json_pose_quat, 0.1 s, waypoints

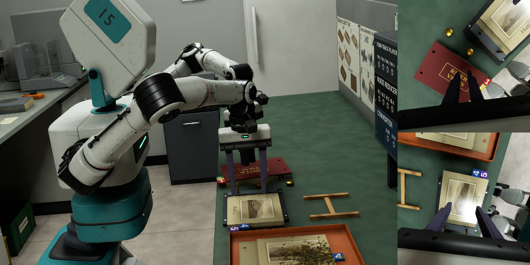R 431 -105 69, -1 1 -100, -100 -6 1, 67. L 435 113 67, 1 -3 -100, -62 -78 2, 20. Camera 443 -1336 608, -10 95 -29, 99 7 -11
{"right": {"position": [0.431, -0.105, 0.069], "rotation": [0.000, -0.729, 0.685, 0.006], "gripper": 0.067}, "left": {"position": [0.435, 0.113, 0.067], "rotation": [0.014, 0.944, -0.331, 0.009], "gripper": 0.020}}

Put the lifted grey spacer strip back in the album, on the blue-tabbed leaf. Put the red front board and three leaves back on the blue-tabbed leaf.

{"right": {"position": [0.445, -0.014, 0.069], "rotation": [0.007, -0.744, 0.668, 0.013], "gripper": 0.087}, "left": {"position": [0.429, 0.202, 0.067], "rotation": [0.019, 0.821, -0.570, 0.016], "gripper": 0.014}}
